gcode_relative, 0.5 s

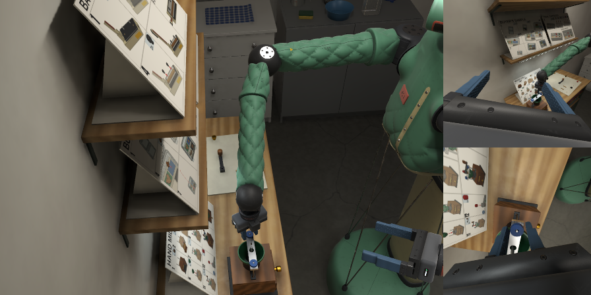R 744 250 203, 0 0 -100, -93 -36 0, 35. L 528 610 683, 82 -55 -16, -57 -74 -35, 110. Base. Camera 862 1073 1495, -4 -70 -72, -99 10 -5

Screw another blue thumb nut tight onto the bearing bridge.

T1 G91 G1 X0.2 Y0.2 Z0.0 A0.0 B0.3 C59.6 S35.3
T2 G91 G1 X0.3 Y0.1 Z-0.2
